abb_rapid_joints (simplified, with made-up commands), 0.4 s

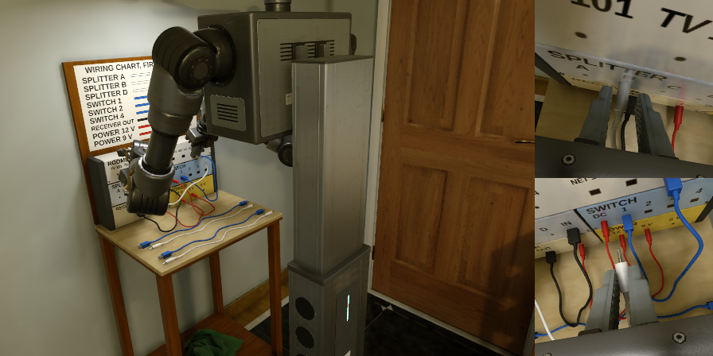R joints 22 4 -36 112 -25 -100 -119, 532 -64 240, 57 0 -82, 0 -100 -1, 11. L joints 23 7 -30 84 -3 -71 -147, 636 148 128, 57 -1 -82, 0 -100 1, 24. Torso joints 921. Base. Camera -638 748 656, 66 -67 -35, -72 -70 -3
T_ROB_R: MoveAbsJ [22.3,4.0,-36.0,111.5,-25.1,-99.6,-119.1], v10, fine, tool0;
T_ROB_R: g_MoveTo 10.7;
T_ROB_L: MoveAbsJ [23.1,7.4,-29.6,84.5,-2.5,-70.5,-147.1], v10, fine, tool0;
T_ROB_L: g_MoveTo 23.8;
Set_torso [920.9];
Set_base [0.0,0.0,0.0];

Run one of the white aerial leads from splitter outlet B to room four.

T_ROB_R: MoveAbsJ [25.2,0.3,-38.3,106.7,-24.9,-101.1,-117.3], v80, fine, tool0;
T_ROB_R: g_MoveTo 0.0;
T_ROB_L: MoveAbsJ [20.2,8.4,-27.8,98.3,-4.7,-81.3,-146.4], v150, fine, tool0;
